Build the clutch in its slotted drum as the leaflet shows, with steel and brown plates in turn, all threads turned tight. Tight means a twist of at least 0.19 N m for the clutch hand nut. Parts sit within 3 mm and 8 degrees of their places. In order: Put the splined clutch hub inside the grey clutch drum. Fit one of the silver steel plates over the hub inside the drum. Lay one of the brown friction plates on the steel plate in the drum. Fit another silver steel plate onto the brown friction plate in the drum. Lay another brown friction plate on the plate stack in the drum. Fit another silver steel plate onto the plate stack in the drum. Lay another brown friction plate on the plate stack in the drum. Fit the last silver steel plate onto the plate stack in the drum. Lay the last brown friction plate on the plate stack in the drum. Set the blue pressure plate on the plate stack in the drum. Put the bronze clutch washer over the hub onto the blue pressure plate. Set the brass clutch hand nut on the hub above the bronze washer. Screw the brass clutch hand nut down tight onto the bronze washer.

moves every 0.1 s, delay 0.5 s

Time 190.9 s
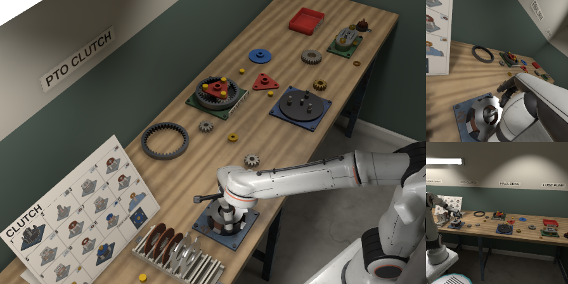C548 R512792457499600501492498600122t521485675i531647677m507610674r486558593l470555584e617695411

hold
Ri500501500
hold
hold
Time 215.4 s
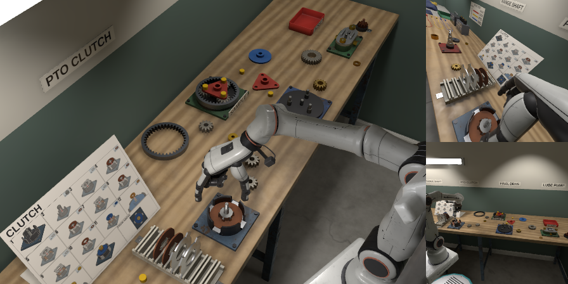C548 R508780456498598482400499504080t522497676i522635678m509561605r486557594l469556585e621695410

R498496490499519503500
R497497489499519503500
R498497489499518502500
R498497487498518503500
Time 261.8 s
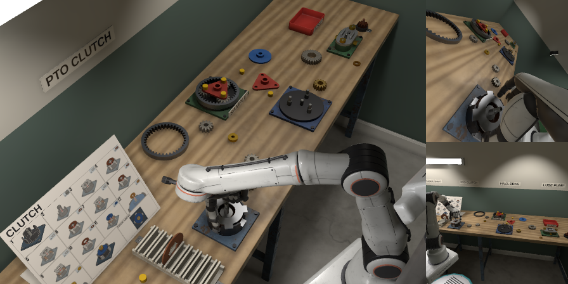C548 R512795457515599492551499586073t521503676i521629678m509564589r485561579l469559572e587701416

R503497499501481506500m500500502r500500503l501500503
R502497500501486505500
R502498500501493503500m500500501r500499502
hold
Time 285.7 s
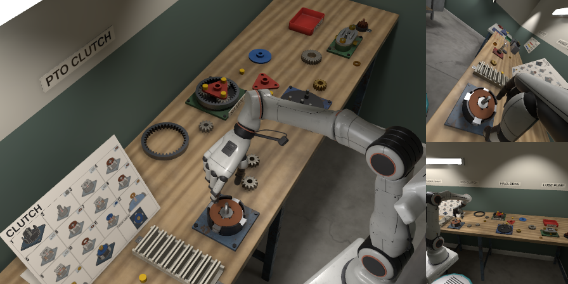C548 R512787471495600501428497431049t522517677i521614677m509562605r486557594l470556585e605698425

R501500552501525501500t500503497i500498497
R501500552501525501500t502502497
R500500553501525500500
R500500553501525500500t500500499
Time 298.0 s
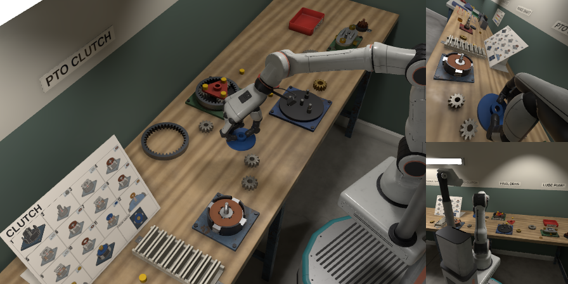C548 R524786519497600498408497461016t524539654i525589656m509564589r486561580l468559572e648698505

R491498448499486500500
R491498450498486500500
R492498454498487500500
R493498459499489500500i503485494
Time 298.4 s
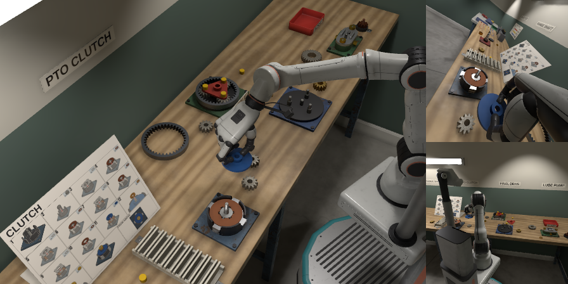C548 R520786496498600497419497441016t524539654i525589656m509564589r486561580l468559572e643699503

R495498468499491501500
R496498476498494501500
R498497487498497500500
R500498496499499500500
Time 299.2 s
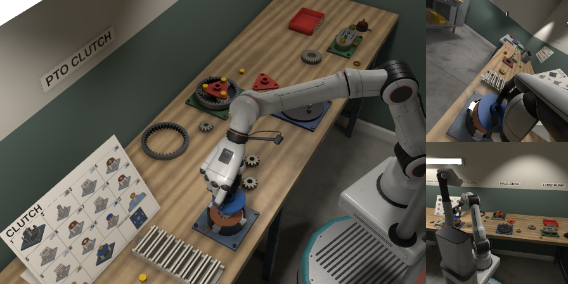C548 R512786458499600496445496417016t524539654i525589657m509564589r486561580l468559572e627705496

hold
hold
R501497501
hold
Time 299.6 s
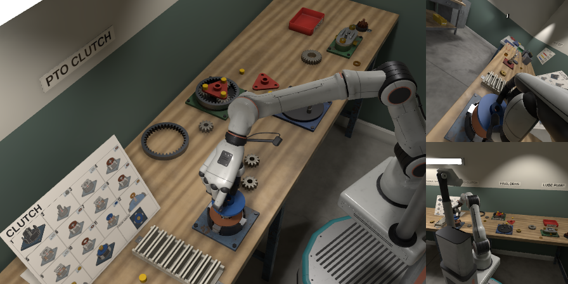C548 R512787457499600495446496416016t524539655i525589657m509564589r486561580l468559572e627706496

hold
hold
R499500501
R497504503
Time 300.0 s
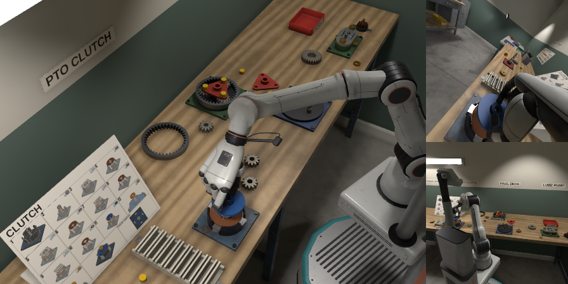C548 R512787457499600495446496416016t524539655i525589657m509564589r486561580l468559572e627706496

R498508502
R500509501
R502511500
R501513501
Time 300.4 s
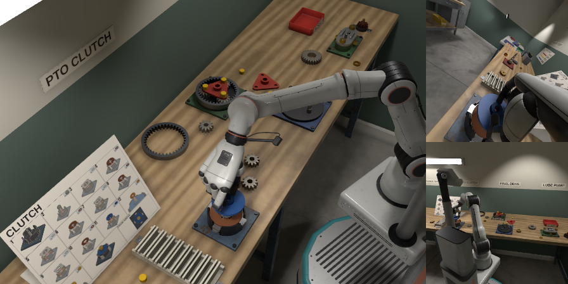C548 R511787457499600495446496416016t524539655i525589657m509564589r486561580l468559572e627706496

R501515500
R501513500
R502512500
R502510501
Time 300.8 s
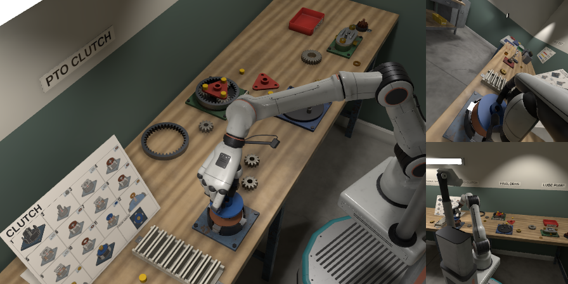C548 R510790458500600495446496416016t524539655i525589657m509564589r486561580l468559572e625707496

R501505501
R501500501
hold
hold
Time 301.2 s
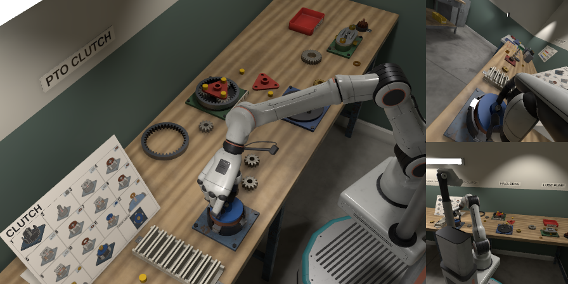C548 R510797458500600495446496416016t524539655i525589657m509564589r486561580l468559572e623707496

hold
R501500500t500508497i501492497
R501499500t500499500i500499500
Ri500501500
R501497501t500499500i500502500
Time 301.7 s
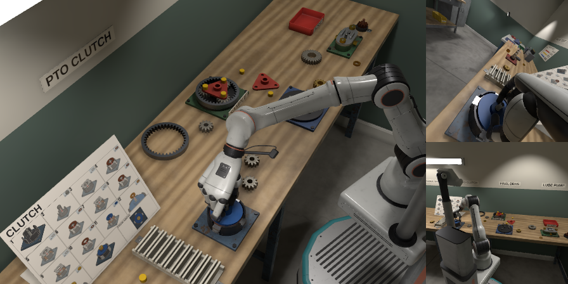C548 R510801458499600495446496416017t524539654i525590657m509564589r486561580l468559572e623708496

R501489501t500499500
R502479502500501500500t500497500i500502499
R508471509500506500500t499493502i499509499m500499506r500497504l501498504
R515470518500513500500t499495500m500499508r500496505
R523480529500522500500t499498500m500499508r500497509l501497509
R529492538501528500500i499501500m500500509r500499506l500499505
R532498542501531500500i499500500m500500508l501499504
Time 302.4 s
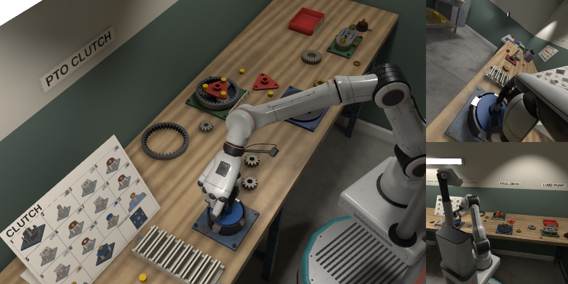C548 R510798458499600495446496416020t524537655i525592657m509564589r486561580l468559572e623708496

R532499543501532499500m500499507r500500503l501500502
R532500542501530499500r500500503l501500502
R533500543502530499500r500500503l500500503
R532499542502528499500r500500503
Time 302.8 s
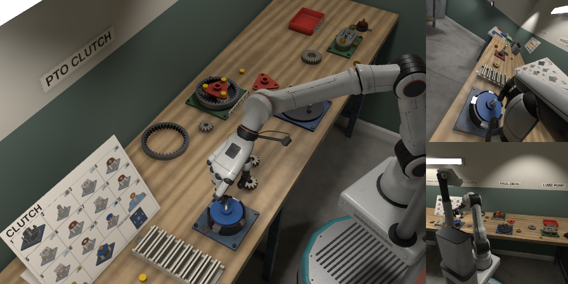C548 R518788468498600495426495432028t523532655i524601657m509563597r486557587l469556579e636701498

R531499543502528499500l500500502
R532500544503528498500l501500501
R533500545503528498500
R533499546503528499500
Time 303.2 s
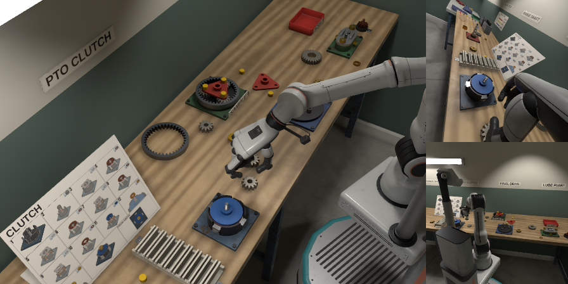C548 R532788486496600495404495473027t523532655i523600657m509562605r486557591l470556582e660696499

R533499546502527499500
R533499545502526498500
R533500545502526497500
R533500546502526498500
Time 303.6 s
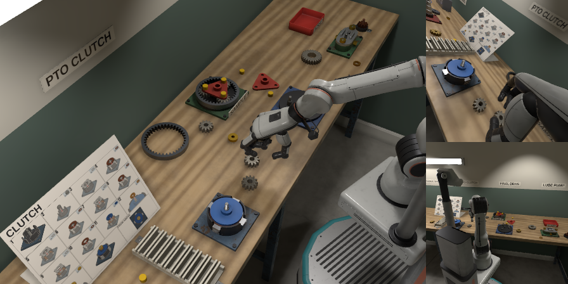C548 R546788504495600497401496516027t523532655i523600657m509561605r486557593l470556584e678696498

R533499546502525498500
R533499546502524498500
R533500545502524498500
R533500545502523498500
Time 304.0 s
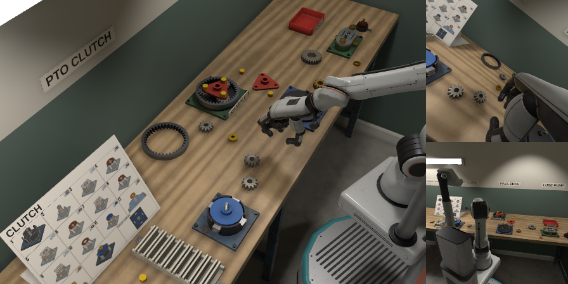C548 R560788523495600499416496554027t523532655i523600657m509561605r486557594l470556584e691698495

R533500545502522497500
R533500546502522497500
R533500546502522498500
R533500546502521498500
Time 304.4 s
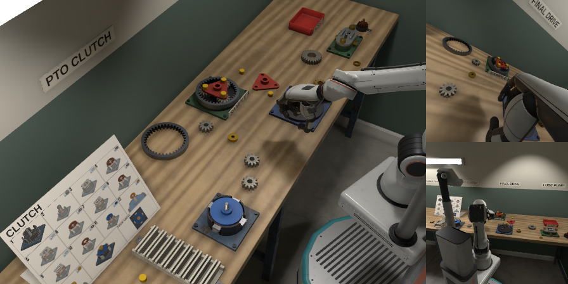C548 R575788543495600500441497581027t523532655i523600657m509561605r486557594l470556584e697700490

R534500546502520498500
R533500545501519498500
R533501545501518498500
R533500546502518498500
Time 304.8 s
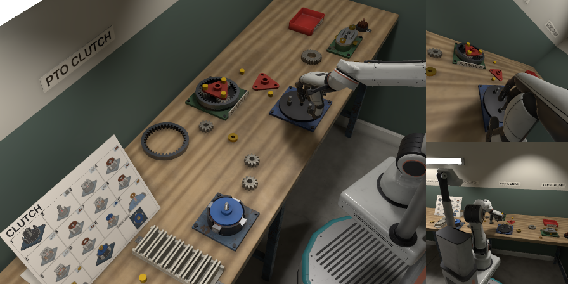C548 R589788562497600502470498595027t523532655i523600657m509561605r486557594l470556584e695700485

R533500546502517498500
R534500546501516499500
R533501545501516499500
R533500545502516498500
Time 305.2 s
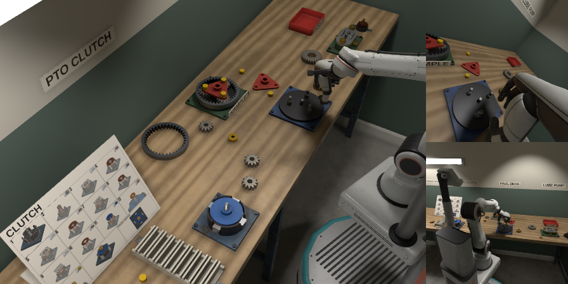C548 R604788581498600502499498600027t523532655i523600657m509561605r486557594l470556584e688699483

R533500545502514498500
R534500546501513498500
R534501546501513498500
R533501545501513499500
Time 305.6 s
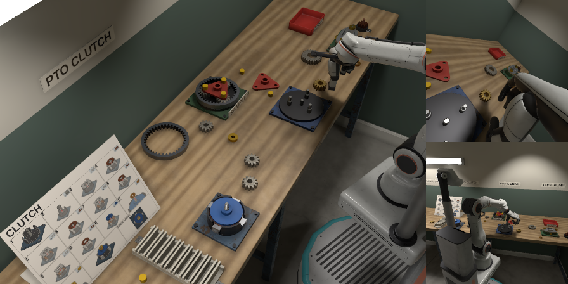C548 R619788600499600502524499597027t523532655i523600657m509561605r486557594l470556584e678697487

R533500545501512499500
R533500545502510499500
R533501545502510499500
R533504544501509499500
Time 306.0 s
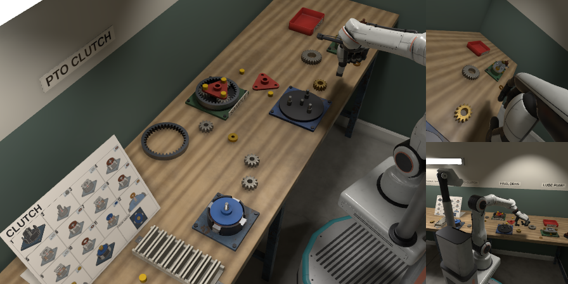C548 R633788619500600502543498590027t523532655i523600657m509561605r486557594l470556584e669695497

R531510543501508498500
R525524534501507498500
R518537523501505499500
R509538512
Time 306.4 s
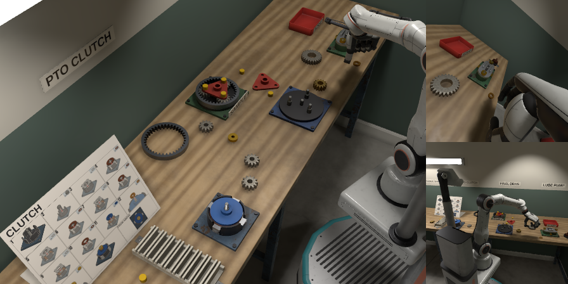C548 R648788639501600502558498582027t523532655i523600657m509561605r486557594l470556584e664696511

R503532504
R500521500
R500509499
R500501499
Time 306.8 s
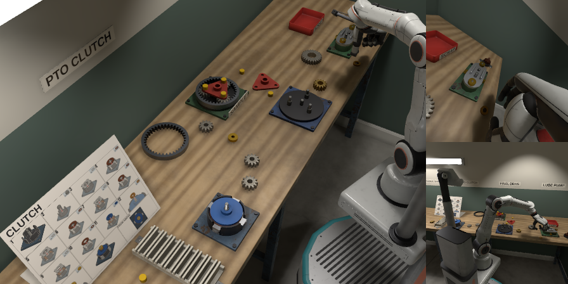C548 R660795655502600501567498574027t523532655i523600657m509561605r486557594l470556584e661701528

hold
hold
hold
hold
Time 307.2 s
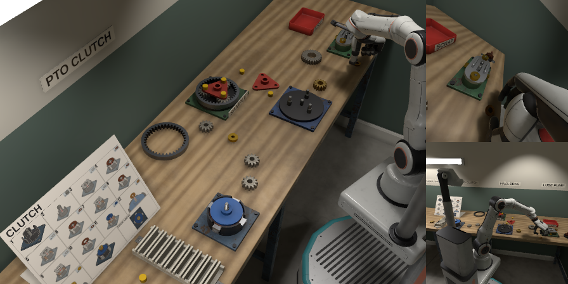C548 R661807657502600502567497574027t523532655i523600657m509561605r486557594l470556584e660703535

hold
R500500498
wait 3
R502510502t500502500i500498500
R504521505
R504523504
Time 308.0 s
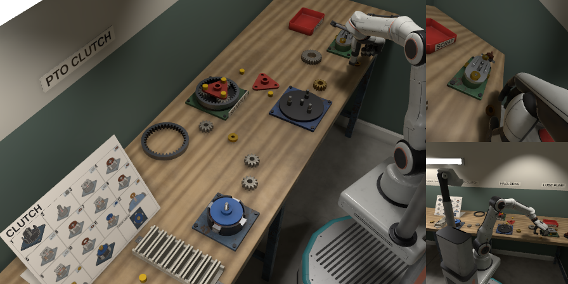C548 R661807657502600502567497574027t523532655i523600657m509561605r486557594l470556584e660703535

R502515502
R501507500
R501502499
Rt501501500
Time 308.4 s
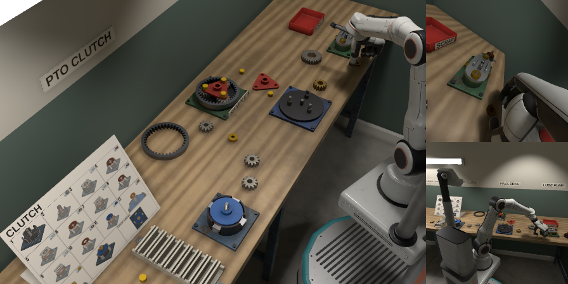C548 R662810657502600502567497574026t523533655i523600657m509561605r486557594l470556584e660704536

hold
hold
R501499498t501505500i500495500
R501496498
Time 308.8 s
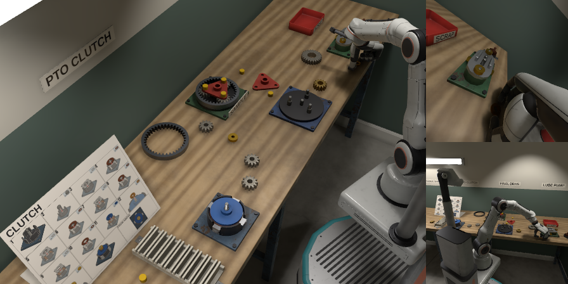C548 R662816659502600502567497574025t523534655i524598656m509561605r486557594l470556584e660706540

R501496498i501495500
Rt500503500i500495500
Ri500495500
Rt500502500i500495500
Rt500502500i500495500
Rt500503500i500495500
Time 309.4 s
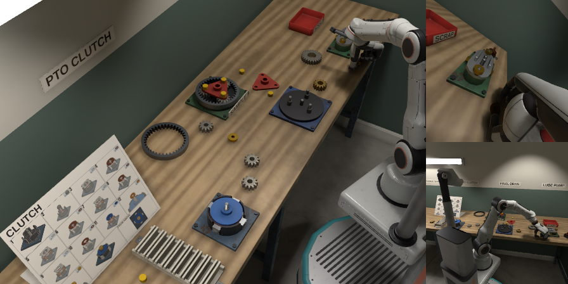C548 R662815658502600502567497574018t524539654i524594656m509561605r486557594l470556584e660706539

Rt500503500i501495500
Rt500499500i500499499
Rt501505498i501494497m500500498r500500498l500500499
Rt501511495i502489494m500500495r500500496l500500496
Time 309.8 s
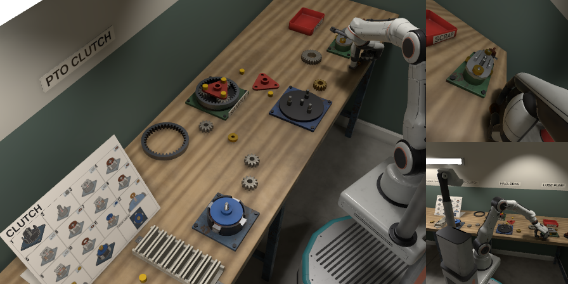C548 R663815658502600502567497574013t524541654i525589657m509561605r486557594l470556584e660705539

R500498499t502516494i503485493r500500496l501500496
R500496499m500500495r500500496l501501496
R500494499t502517493i503484492m500500495r500500496l501501496
R501492499r500500496
R501487499m500500496r500501496l500501497
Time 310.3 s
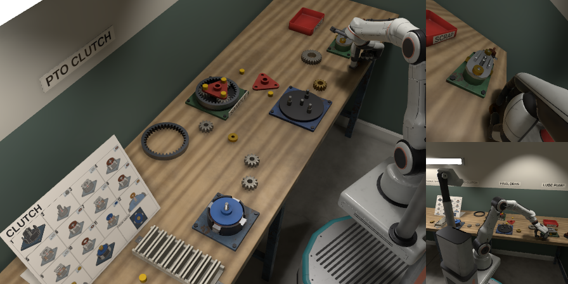C548 R663815658502600502567497574011t524542655i525587657m509561605r486557593l470556584e660705539

R500480500m500500496r500501496l500501497
R500471499
R499464498m500501496r499501496l500501497
R496459494500499500500
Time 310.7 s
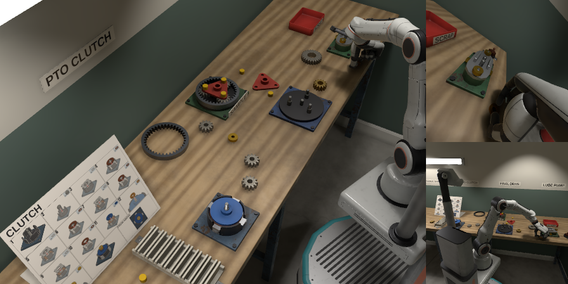C548 R662814658502600502567497574011t525542655i525587657m509561598r486557588l470557579e660705538

R491456488500496500500
R482467475500490500500i503484492m500502498r500502498l500501499
R473482464500486500500
R468493458499484500500
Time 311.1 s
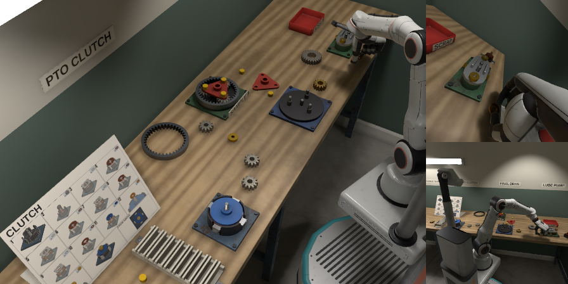C548 R663806658502600503567497574011t525542655i525586657m509562593r486558583l470558575e661704535

R466498457499483500500
R467500457499483501500
R467500456499482501500
R467500457499482501500
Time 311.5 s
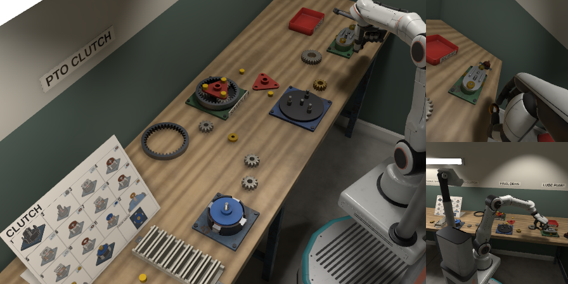C548 R658789653502600503562496579011t525542655i525586657m509563590r486559580l469559573e662699525

R467500457499483501500
R466500457499483501500
R466500457498483501500
R466501457498483501500
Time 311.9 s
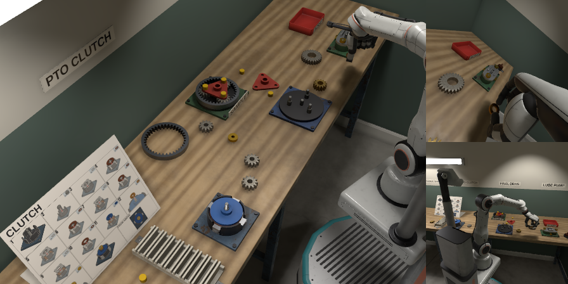C548 R644788635502600504541495591012t525542655i525586657m509564589r486560580l469560572e665696507

R467501457498483501500
R466501456498482501500
R467500458498482501500
R466500458498483501500
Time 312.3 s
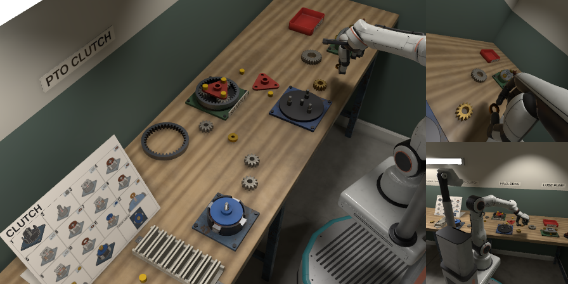C548 R629787617502600505516495599012t525542655i525586657m509564589r486560580l469560572e672696492

R466500457498483502500
R466501456498482502500
R466501457498482501500
R466501458498483501500
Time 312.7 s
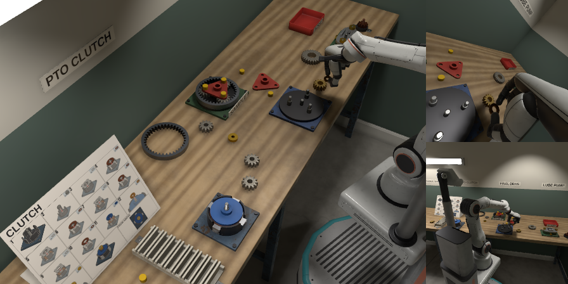C548 R614788598501600505490496599012t525542655i525586657m509564589r486560580l469560572e680697483

R466501457498483501500
R467500457498483501500
R466500457498482501500
R465500457498482501500
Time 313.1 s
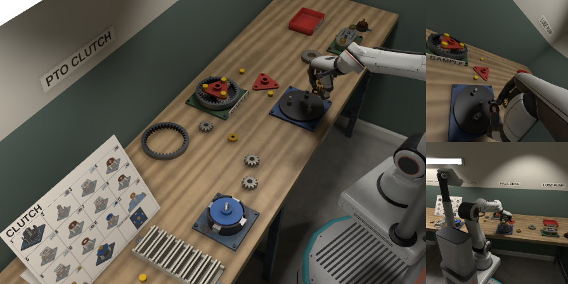C548 R599788580500600505465496593012t525542655i525586657m509564589r486560580l469560572e688700480

R466500458498483501500
R466501457498483501500
R467501457498483501500
R467500458498482501500
